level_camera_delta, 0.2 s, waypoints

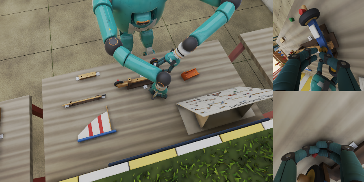R 123 914 364, -2 100 6, -85 -5 52, 0, tips 0 -7 129, 12 3 130, -12 5 130. L 133 826 482, -55 82 -17, 82 49 -31, 3, tips 0 10 145, 12 -10 147, -12 -10 147. Base. Camera 1715, 0 92 39, 100 0 0

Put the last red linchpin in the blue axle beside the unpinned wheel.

R476498491500491500500t500502499i500498499m500498499 L499510504502500500512t500512504i500500500m500500500
